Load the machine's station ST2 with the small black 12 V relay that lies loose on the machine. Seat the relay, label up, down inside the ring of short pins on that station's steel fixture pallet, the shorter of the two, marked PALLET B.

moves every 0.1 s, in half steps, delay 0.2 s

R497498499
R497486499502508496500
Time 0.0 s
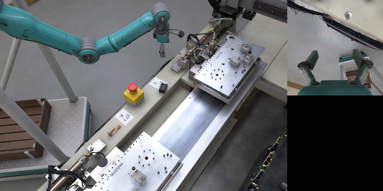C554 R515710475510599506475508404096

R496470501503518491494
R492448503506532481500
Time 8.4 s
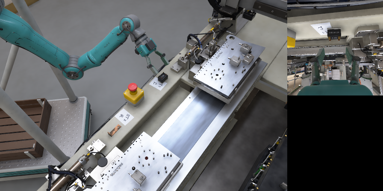C554 R507688423555564446570500572063

hold
hold
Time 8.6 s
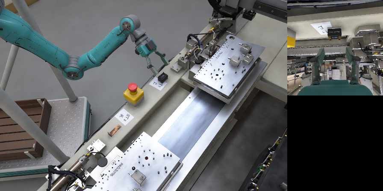C554 R508688422555564446570500572063

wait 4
R501516497
R504534495
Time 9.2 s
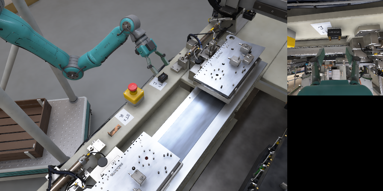C554 R508688422555564446570500572063

R503542493501502502500
R503540493
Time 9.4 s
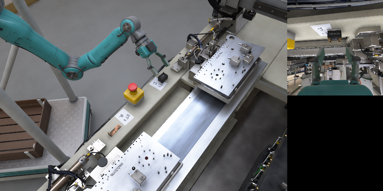C554 R508691422555564446570500572063

R504534495500500500500
R502526496
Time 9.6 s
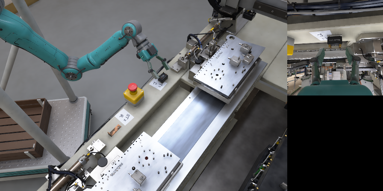C554 R509696421554565446570500571063

R501512497
hold
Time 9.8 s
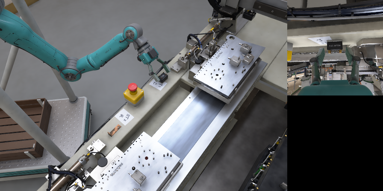C554 R509699421554565446570500571063

hold
R497498499500500500460
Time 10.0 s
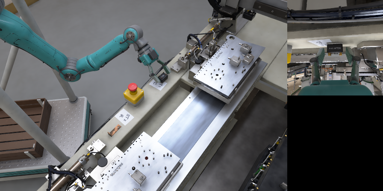C554 R509701421554565446570500571063

R497498499500500500460
R498498501500500500460
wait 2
R497496499500500500460
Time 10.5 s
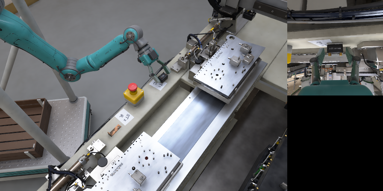C554 R509701421554565446570500571063

R497496499500500500490
R499496498499500498490
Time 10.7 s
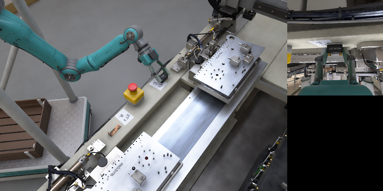C554 R509701421554565446570500571041

R499498498499500498490
hold
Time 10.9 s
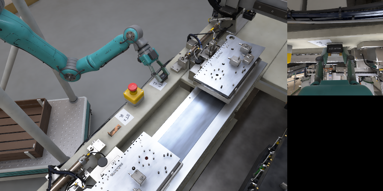C554 R509701421554565446570500571041

hold
hold
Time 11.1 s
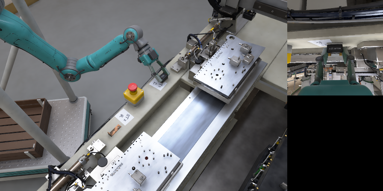C554 R509701421555564446570500571041

hold
hold
R498496501
hold
R498496501
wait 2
R497478499500498500500
R498456497500494500500
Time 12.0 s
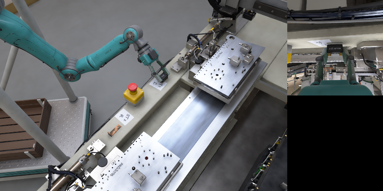C554 R509701421555564446570500571041

R495436482500494500500
R491424462500494500500
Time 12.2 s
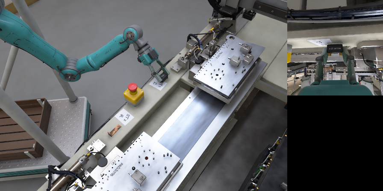C554 R509699421555564446570500572041

R487430439499496498500
R482446418
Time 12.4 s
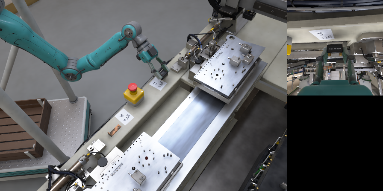C554 R509693419556564448568500573041

R480452407498500497500
R478454406497502495500
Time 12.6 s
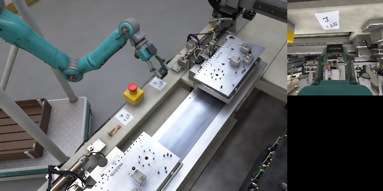C554 R508685413557564448567500575041

R478456406
R478456406498502497500
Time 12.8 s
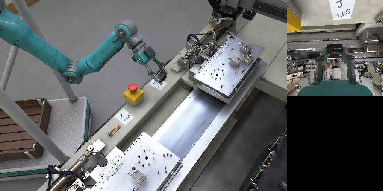C554 R506680403558563448566500575041

R478456406
R478456406496500498500
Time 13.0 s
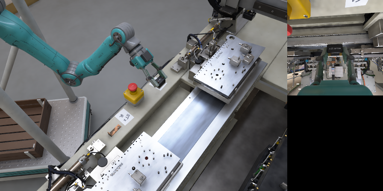C554 R504675393559562447567500574041

R478458406
R478460406
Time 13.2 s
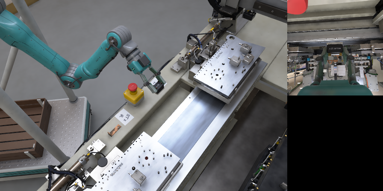C554 R502671382559561447567500574041

R480462404
R479462403
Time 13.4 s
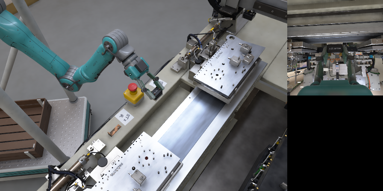C554 R500667372559560446567500574041

R477464404
R477466404500500500500
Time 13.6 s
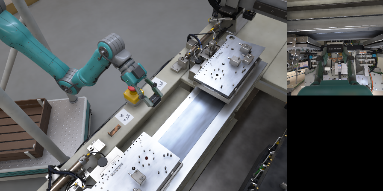C554 R498664364559560446567500574041

R477468404501498502500
R477470404504498502500
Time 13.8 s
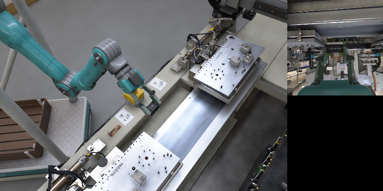C554 R496659350559560446567500574041

R478472406
R477474411502500503500
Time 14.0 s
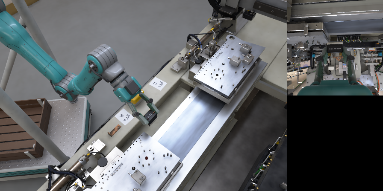C554 R493656340559561447566500575041

R480478426502498503500
R483482441
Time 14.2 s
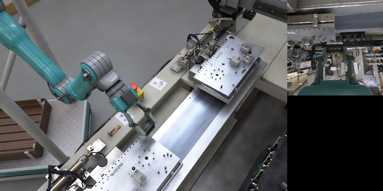C554 R491653329559562448566500575041

R489488459501500502500
R492490474
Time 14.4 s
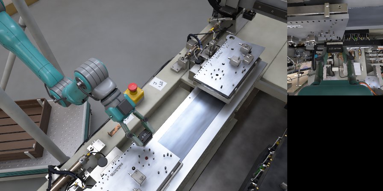C554 R490652322558563449566500575041

R495494489
R496496498
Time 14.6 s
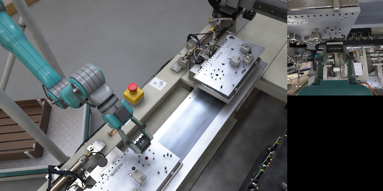C554 R488650315558564450565500576041

hold
hold
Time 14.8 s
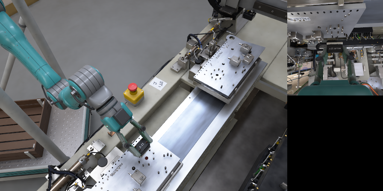C554 R488650313558564450566500576041

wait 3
R499496506
hold
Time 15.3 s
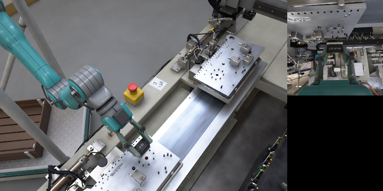C554 R488650313558564450566500575041

hold
hold
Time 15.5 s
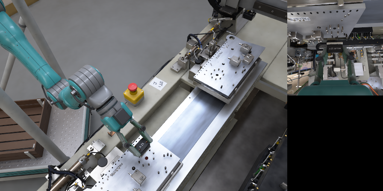C554 R488650314558564450566500575041

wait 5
R501508497507500503500
R505520494516500506500
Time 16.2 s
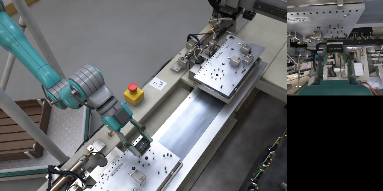C554 R488650314558564450566500575041

R509526492522500507500
R508524490521500505500
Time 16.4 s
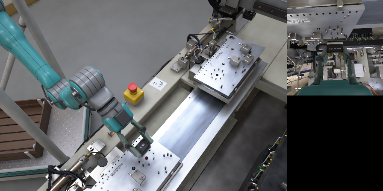C554 R489651313557567452566498575041

R504524492516500506500
R502522496511498502500
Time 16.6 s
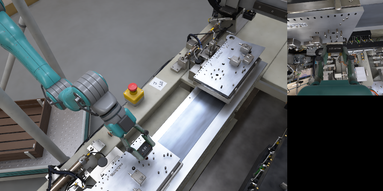C554 R490655312555572458566494575041

R500520500506500501500
R498516501
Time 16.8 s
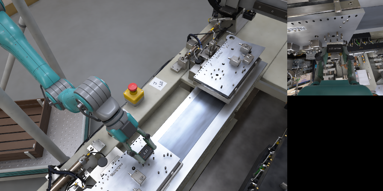C554 R491657311554575462566491575041

R499508498
R499504496
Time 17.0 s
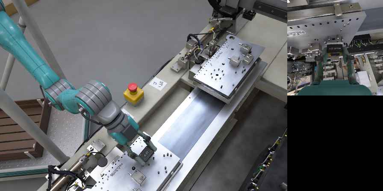C554 R491660311554576463566490575041

R499504498491500497500
R496504505481500494500
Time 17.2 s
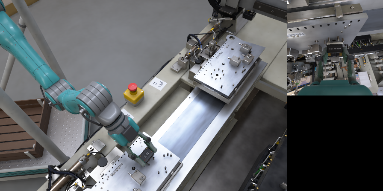C554 R491661311553576463566490574041

R495508511474500491500
R496510512474500491500
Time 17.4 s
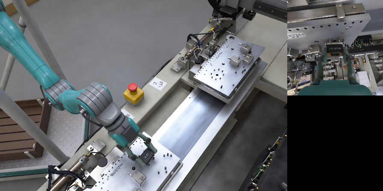C554 R491662311554574460566492575041

R496506508483500493500
R498500504493500497500
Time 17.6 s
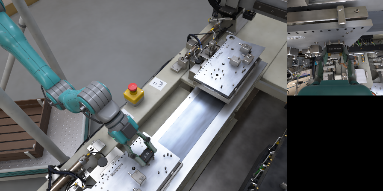C554 R491663312557568453565497576041

hold
R498498501
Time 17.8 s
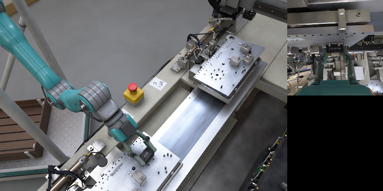C554 R490664312558564450565500576041

R498498501500500500514
hold
hold
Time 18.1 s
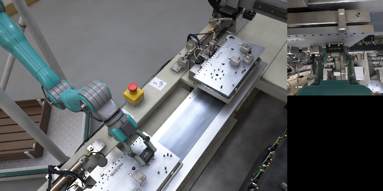C554 R491664312558564450565500576041

hold
hold
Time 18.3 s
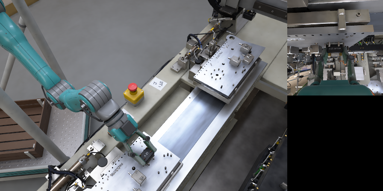C554 R491664312558564450565500576044

hold
R497494502
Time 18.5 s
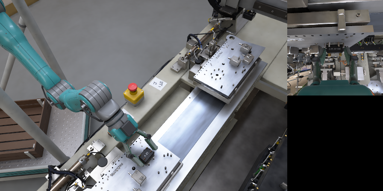C554 R491664312558564450565500576055

R497482502
R495466503500500500505
R481450515
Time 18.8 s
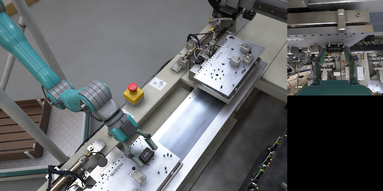C554 R490663312558564450565500576055

R466444528500500500512
R454448539
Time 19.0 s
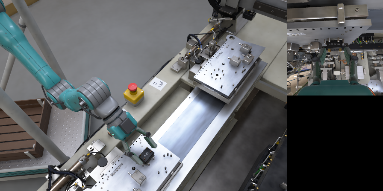C554 R490659313558564450565500576055

R449458542500500500505
R454468539
